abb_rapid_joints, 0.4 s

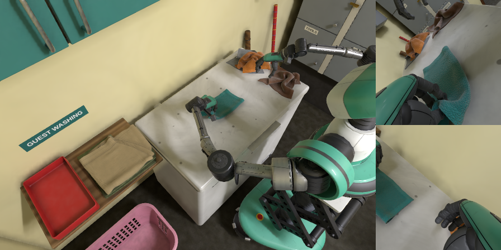R joints 75 69 -65 117 68 -59 37, 521 -203 1001, 4 14 -99, 97 25 8, 55, tips 15 12 124, 21 82 125, 4 82 125, -13 82 121, -28 84 109. L joints 75 38 -73 69 110 -59 -70, 594 120 886, 14 -11 -98, -8 99 -12, 0, tips 18 -47 121, 31 -56 125, 4 -57 125, -13 -52 122, -28 -54 109. Torso joints 259. Base. Camera 60 692 1906, 44 -35 -83, -66 -75 -4
T_ROB_R: MoveAbsJ [75.1,68.8,-65.3,116.5,68.1,-59.2,37.1], vmax, fine, tool0;
T_ROB_R: g_MoveTo 54.7;
T_ROB_R: Set_thumb [15.2,12.0,124.2];
T_ROB_R: Set_index [20.9,81.6,125.0];
T_ROB_R: Set_middle [4.1,81.8,125.2];
T_ROB_R: Set_ring [-12.7,82.3,121.2];
T_ROB_R: Set_little [-27.8,84.0,109.5];
T_ROB_L: MoveAbsJ [74.7,38.1,-73.5,69.1,110.4,-59.5,-70.2], vmax, fine, tool0;
T_ROB_L: g_MoveTo 0.0;
T_ROB_L: Set_thumb [17.9,-47.1,121.3];
T_ROB_L: Set_index [30.8,-56.1,124.7];
T_ROB_L: Set_middle [4.3,-57.3,125.0];
T_ROB_L: Set_ring [-12.6,-52.1,122.1];
T_ROB_L: Set_little [-28.0,-54.0,109.4];
Set_torso [259.3];
Set_base [0.0,0.0,0.0];

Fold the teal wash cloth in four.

T_ROB_R: g_MoveTo 54.6;
T_ROB_R: Set_thumb [15.5,12.2,124.1];
T_ROB_R: Set_index [20.9,81.8,125.0];
T_ROB_R: Set_middle [4.1,81.6,125.2];
T_ROB_R: Set_ring [-12.7,82.5,121.2];
T_ROB_R: Set_little [-27.7,83.4,109.5];
T_ROB_L: MoveAbsJ [78.6,37.4,-74.9,71.7,106.4,-60.9,-63.3], vmax, fine, tool0;
T_ROB_L: Set_thumb [21.2,-78.6,101.1];
T_ROB_L: Set_index [20.2,-38.0,116.4];
T_ROB_L: Set_middle [5.1,-44.9,118.9];
T_ROB_L: Set_ring [-12.6,-52.6,122.0];
T_ROB_L: Set_little [-27.9,-54.6,109.4];
Set_base [0.1,0.0,0.0];
